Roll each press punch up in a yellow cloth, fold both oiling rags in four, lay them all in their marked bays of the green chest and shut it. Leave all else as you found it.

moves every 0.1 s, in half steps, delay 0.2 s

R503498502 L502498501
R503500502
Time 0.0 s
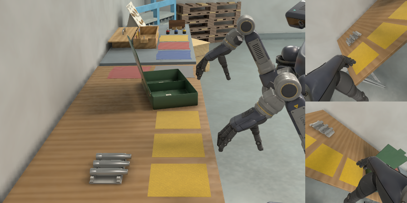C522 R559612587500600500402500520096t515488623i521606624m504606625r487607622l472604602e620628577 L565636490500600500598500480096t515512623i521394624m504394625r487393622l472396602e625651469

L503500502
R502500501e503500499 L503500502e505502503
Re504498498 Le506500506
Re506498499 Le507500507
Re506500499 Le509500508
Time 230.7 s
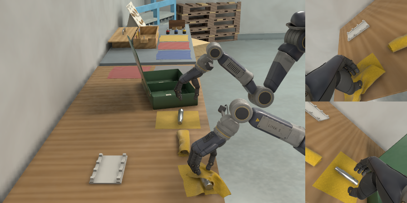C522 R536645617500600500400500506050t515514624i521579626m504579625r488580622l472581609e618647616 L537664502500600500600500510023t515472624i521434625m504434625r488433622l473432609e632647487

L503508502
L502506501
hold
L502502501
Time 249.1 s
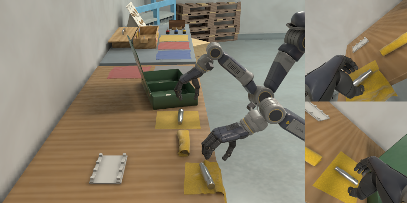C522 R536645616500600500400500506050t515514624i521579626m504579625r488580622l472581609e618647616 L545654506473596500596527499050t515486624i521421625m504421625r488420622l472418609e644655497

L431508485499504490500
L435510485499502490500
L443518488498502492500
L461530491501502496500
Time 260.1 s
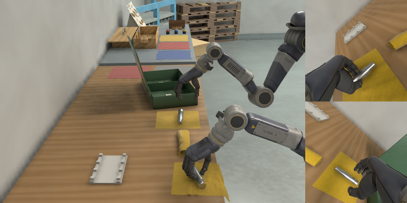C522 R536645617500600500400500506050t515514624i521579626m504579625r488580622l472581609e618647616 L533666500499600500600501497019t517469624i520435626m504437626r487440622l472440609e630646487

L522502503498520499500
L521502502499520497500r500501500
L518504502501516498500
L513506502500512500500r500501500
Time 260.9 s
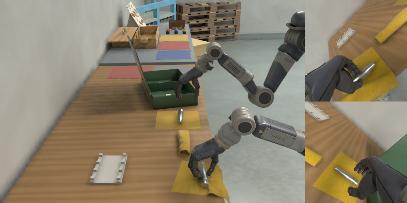C522 R536645617500600500400500506050t515514624i521579626m504579625r488580622l472581609e618647616 L538667500498600500597502477019t517470624i521435626m504437625r487441622l472440609e634647486

hold
hold
L506518502t500496499i500504499m500502500
Lt500499500i500501500m500501500
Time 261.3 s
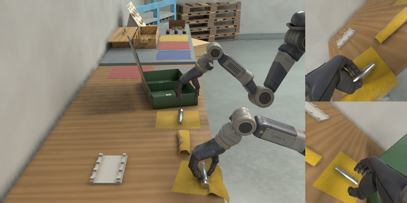C522 R536645617500600500400500506050t515514624i521579626m504579625r488580622l472581609e618647616 L538667500498600500597502476019t517470624i521435626m504437625r487441622l472440609e635647486

Lt500501500i500499500m500499500r500499500l500499500
Lt500502500i500498500m500498500r500498500l500497500
Lt500502500i500497500m500497500r500497500l500496500
Lt500503500i500496500m500495500r500495500l500494500
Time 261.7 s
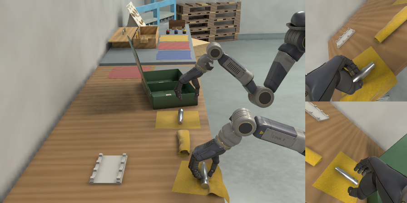C522 R536645617500600500400500506050t515514624i521579626m504579625r488580622l472581609e618647616 L539669500499600500597501476024t517473624i521433626m504435625r487439622l472439609e635647487

Lt499511500i500491500m500489500r500485500l500485500
Lt499509500i500491499r501488500l499485500
Li500495499r501490499l501490500
Li500499500
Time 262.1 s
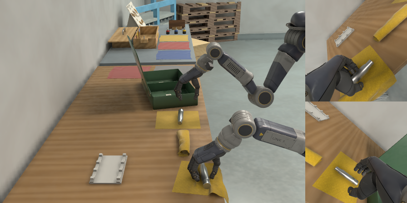C522 R536645617500600500400500506050t515514624i521579626m504579625r488580622l472581609e618647616 L539669500500600500597500477041t516481624i521424626m504426625r487427622l472424609e635648487

Lm500499500l501499500
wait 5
L502496501
hold
hold
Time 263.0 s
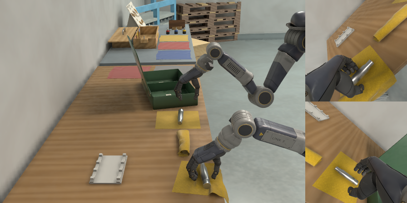C522 R536645617500600500400500506050t515514624i521579626m504579625r488580622l472581609e618647616 L539669500500600500597500477045t515483624i521423626m504423625r488423621l473421609e635648487

hold
L503492502
L503484502501498503500
L502474501501498506500
L504468501501498506500
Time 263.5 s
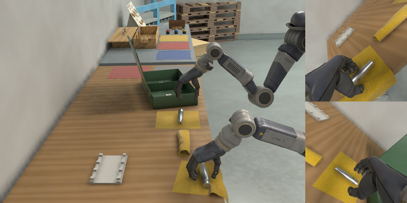C522 R536645617500600500400500506050t515514624i521579626m504579625r488580622l472581609e618647616 L539668500499600500597501477045t515483624i521423626m504423625r488423621l473421609e635647487

L516468501502496511500
L529474503504494519500
L543484500505494525500e566540544
L553496500507496529500e579548572
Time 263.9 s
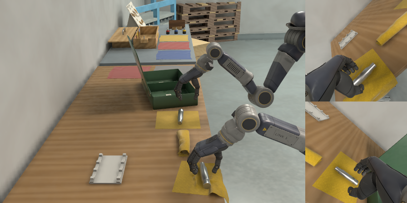C522 R536645617500600500400501506050t515514624i521579626m504579625r488580622l472581609e618647616 L541662500492600501598508479045t515483624i521423626m504423625r488423621l473421609e640650489

L554506502506496531500e580550604
L550510505506496531500e562544633
L542514506506496531500e538530655
L533520505503494531500e516514660
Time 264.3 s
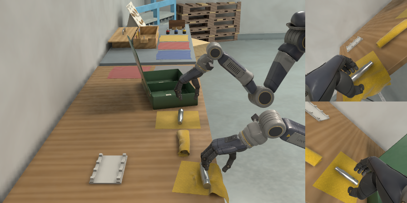C522 R536645616500600500400500506050t515514624i521579626m504579625r488580622l472581609e618647616 L551661500470595505594531484045t515483624i521423626m504423625r488423621l473421609e656661512

L530526506503494531500e505496648
L528528504503496531500e501484621
L526530505503498528500e503480589
L522530503504496527500e506482559
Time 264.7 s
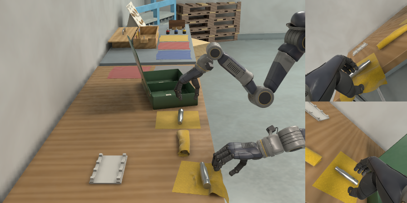C522 R536645617500600500400501506050t515514624i521579626m504579625r488580622l472581609e617647616 L557666501445583507582556490045t515483624i521423626m504423625r488423621l473421609e658661544

L513526502503496524500
L506522502500498522500
L502516501501498517500
L500512500502498516500
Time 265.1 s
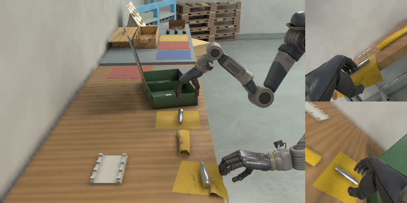C522 R536645617500600500400500506050t515514624i521579626m504579625r488580622l472581609e618647616 L560671502431572507572569493045t515483624i521423626m504423625r488423621l473421609e659657554

L500510500502500511500
L502506501500500507500
L503502499e505500496
Le506502494
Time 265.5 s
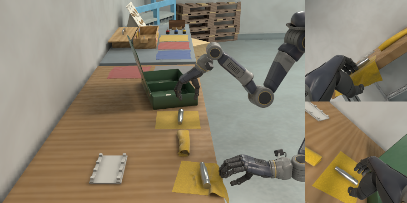C522 R536645617500600500400500506050t515514624i521579626m504579625r488580622l472581609e618647616 L559674502424565507565576494045t515483624i521423626m504423625r488423621l473421609e658657556

hold
hold
L499488502501500496500
L499476502500500493500
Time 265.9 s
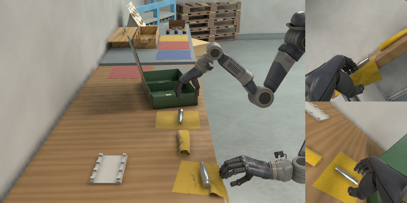C522 R536645617500600500400500506050t515514624i521579626m504579625r488580622l472581609e618647616 L559674502424564507564577494045t515483624i521423626m504423625r488423621l473421609e659657555

L496462502499500487500
L491452503499500480500
L481448507498500474500
L471450507497498472500
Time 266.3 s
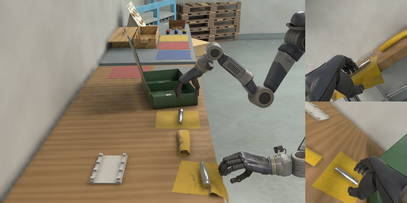C522 R536645617500600500400500506050t515514624i521579626m504579625r488580622l472581609e618647616 L558668502429570507570571494045t515483624i521423626m504423625r488423621l473421609e660658552

L466454508498498470500
L463460509498498470500
L464468510499496473500
L470472509498496477500
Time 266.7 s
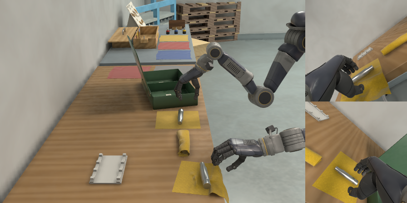C522 R536645617500600500400500506050t515514624i521579626m504579625r488580622l472581609e618647616 L552659504446584505584554493045t515483624i521423626m504423625r488423621l473421609e659662531

L476476508498498482500
L480480508500498486500
L486484507499498490500e471484439
L491488503500498493500e478486457
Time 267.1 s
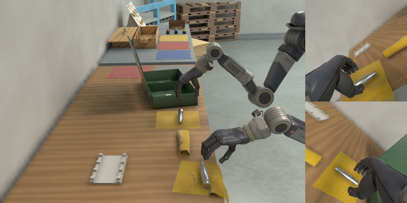C522 R536645617500600500400500506050t515514624i521579626m504579625r488580622l472581609e618647616 L546653505461592502592539494045t515483624i521423626m504423625r488423621l473421609e651660510

L497494501
hold
hold
hold
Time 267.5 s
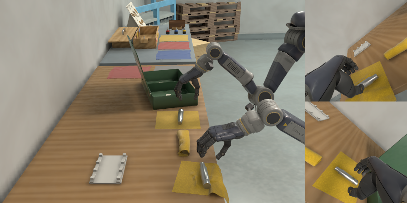C522 R536645617500600500400500506050t515514624i521579626m504579625r488580622l472581609e618647616 L544652506466594502594534495045t515483624i521423626m504423625r488423621l473421609e648659505

L502498501t499501500i500499500
Lt499507501i501492501m500495501r500506498l500501500
Lt499517501i502483501m501486501r500522488l502516497
Lt500524500i503476499m502477501r501533468l506536482
Lt501521498m502477499r502527455l506538460
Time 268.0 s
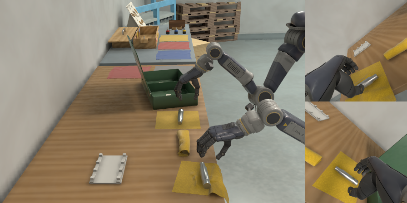C522 R536645617500600500400500506050t515514624i521579626m504579625r488580622l472581609e618647616 L544652506465594502594535495053t515487625i521418626m504420626r488427620l473422609e648659505

Lt501513497i501490498r502514463l504520459
Li500496499m501493499r501503482l501505474
Ll499498491
Lt500501500r500500498l500499496
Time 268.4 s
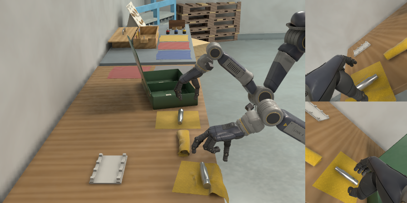C522 R536645617500600500400500506050t515514624i521579626m504579625r488580622l472581609e618647616 L544652506465594502594535495096t515511623i524396625m506395625r490460572l479462567e648659505

Lr500500498l500499497
Lt500495502i500502501m500502500r500500496l501500497
L496498502499500497500t500487502i500510501m500510500
L488500504t500489501i500511501m500512500
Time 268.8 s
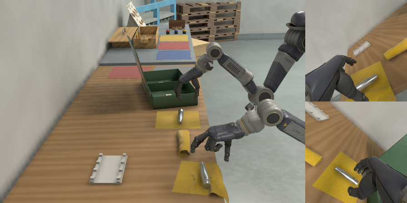C522 R536645617500600500400500506050t515514624i521579626m504579625r488580622l472581609e618647616 L544652506465594502594535495096t515513623i524395624m506394625r490460568l478461561e648659505

L478502504499500494500t500488500i500511500m500511500
L469504506498500492500t500490500i500510500m500512500
L459506507499500490500t500488500i500511500m500512500
L451508508501500488500t500495500i500511500m500512500
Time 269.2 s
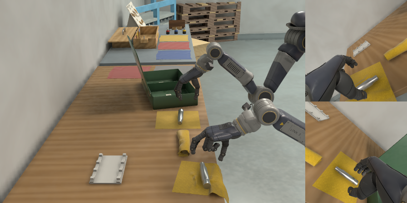C522 R536645617500600500400500506050t515514624i521579626m504579625r488580622l472581609e618647616 L540652506469595502595531495075t515498625i523408626m506407625r490460566l479461559e643656499

L446508509500500486500t500496500i500504500m500505500
L443508513498500484500t500497500i500503500m500503500
L447512510499500487500
L454520508499500490500t500501500i500501500
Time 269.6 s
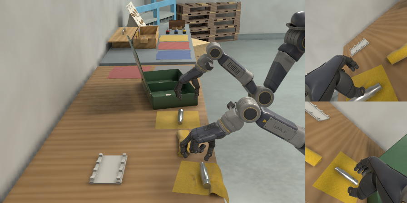C522 R536645617500600500400500506050t515514624i521579626m504579625r488580622l472581609e618647616 L529655508479598501598521495055t515489625i523419626m506419626r490460566l479461559e629649492

L469528506499500494500t500494499i500504499m500504499r500499499
L485534504t500499500i500501500m500501500r500499500
L493532503t500499500
L497528501e504504501
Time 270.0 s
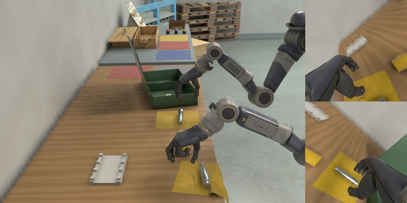C522 R536645617500600500400500506050t515514624i521579626m504579625r488580622l472581609e618647616 L520660509486599501599514494048t515485624i523422625m506422625r490460566l479461559e623646492

L499520502i500499500m500499500
L500514500
L502508501
hold
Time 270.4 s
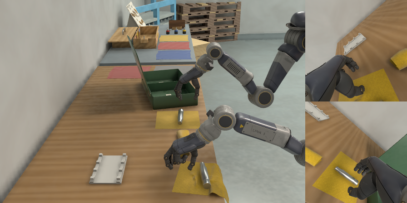C522 R536645617500600500400500506050t515514624i521579626m504579625r488580622l472581609e618647616 L519666509486599501599514495050t515486625i523421626m506421625r490459566l479461559e624647492

hold
L502498501
L502500501
L503504502
L503506502
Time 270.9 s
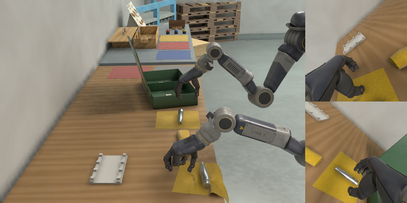C522 R536645617500600500400500506050t515514624i521579626m504579625r488580622l472581609e618647616 L519667509486599501599514495051t515486625i524420626m506421625r490459566l479461559e624647493

L502506501
L502506501
L503506502
L503508502
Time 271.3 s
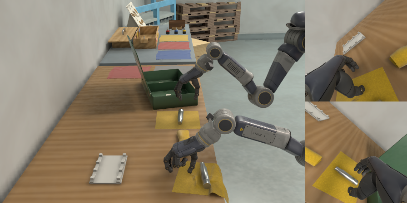C522 R536645617500600500400500506050t515514624i521579626m504579625r488580622l472581609e618647616 L519668509486599501599514495051t515486624i524420626m506421625r490459566l479461559e625647493

L502508501
L502510501
Lt499500500
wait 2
L499510502
L497510501
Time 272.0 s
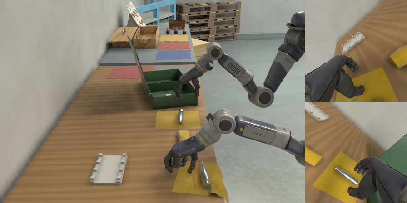C522 R536645617500600500400500506050t515514624i521579626m504579625r488580622l472581609e618647616 L519668509486599501599514494050t515486624i524420626m506421625r490459566l479461559e624647493

L496510499t500499500
L491510499
L488510499
L487510501t500496501
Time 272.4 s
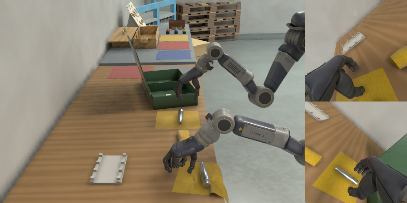C522 R536645617500600500400500506050t515514624i521579626m504579625r488580622l472581609e618647616 L518668509486599501599514495053t515488624i524420626m506421625r490459566l479461559e623646493

L487510501
L488510499t501493500
L490510501t501492500
L493510500t501490500
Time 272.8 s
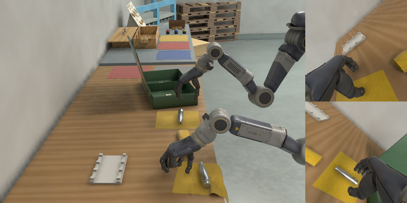C522 R536645617500600500400500506050t515514624i521579626m504579625r488580622l472581609e617647616 L515668509487599501599513495056t515491625i524420626m506421625r490459566l479461559e621645493

L494510501t501490500
L494510501t501489499
hold
Lt501490499
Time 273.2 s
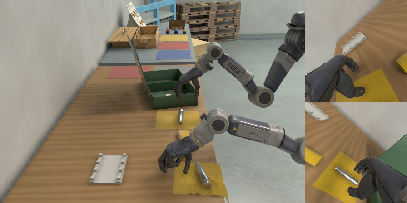C522 R536645617500600500400500506050t515514624i521579626m504579625r488580622l472581609e617647616 L514668509487599501599513494053t515488625i524420626m506421625r490459566l479461559e620644492

hold
hold
hold
hold
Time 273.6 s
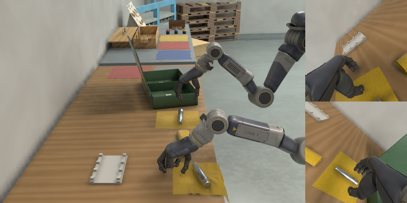C522 R536645617500600500400500506050t515514624i521579626m504579625r488580622l472581609e617647616 L514668509486599501599514494048t515484624i524420626m506421625r490459566l479461559e620644493

Lt501495500
hold
Lt502496500
hold
Lt502497500
L499508502
L498508503
L495508504t501498501
L492508504
L492510504t502496500
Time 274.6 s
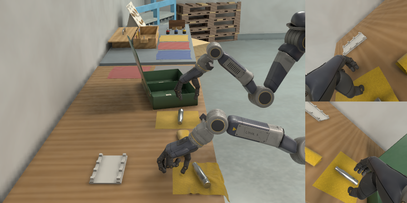C522 R536645617500600500400500506050t515514624i521579626m504579625r488580622l472581609e617647616 L513668509486599501599514494050t515486624i524420626m506421625r490459566l479461559e619644493

L495510504
L495510504
L495510504t503492500
L497510505t503491500
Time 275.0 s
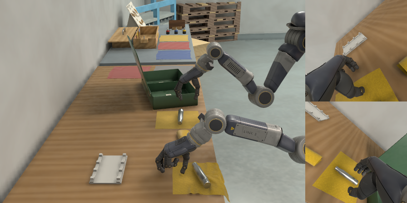C522 R536645617500600500400500506050t515514624i521579626m504579625r488580622l472581609e617647616 L512668509487599501599513494054t514489625i524420626m506421625r490459566l479461559e618643493

hold
Lt503490499
hold
Lt503490499
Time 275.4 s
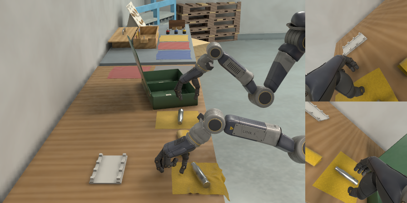C522 R536645617500600500400500506050t515514624i521579626m504579625r488580622l472581609e617647616 L512668509487599501599513494052t514488625i524420626m506421625r490459566l479461559e617643493

hold
L501504503
L501496503500498500500t503494500
L501484503500496500500t503496500
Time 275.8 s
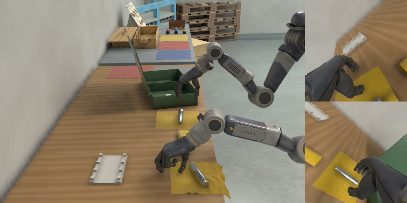C522 R536645617500600500400500506050t515514624i521579626m504579625r488580622l472581609e617647616 L511669510487599501599513494048t515483624i524420626m506421625r490459566l479461559e618643493

L503470502501494498500t501500500
L513462499501492496500t498505501
L523462494499490494500t498506501
L532470488499488494500t498505500
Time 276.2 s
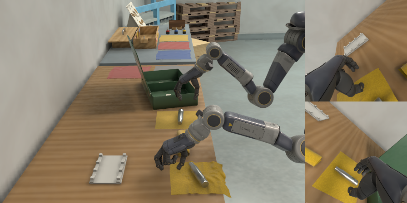C522 R536645617500600500400500506050t515514624i521579626m504579625r488580622l472581609e617647616 L512664510489599501599511499046t517481624i524420626m506421625r490459566l479461559e616642492

L542484485502486494500e516502491
L548492482502486494500
L550496483500488493500
L546498485500488493500
